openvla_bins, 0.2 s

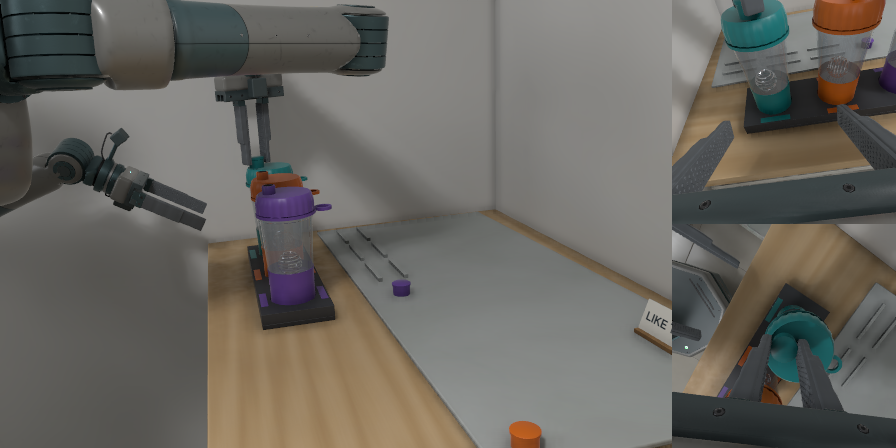R -163 -135 1293, 6 96 27, 82 -20 54, 31. L -275 -20 1276, 88 39 27, 18 25 -95, 128. Base. Camera 427, -7 -96 -26

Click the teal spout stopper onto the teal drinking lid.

128 126 128 128 128 128 1 128 128 128 128 128 128 255 128 128 128
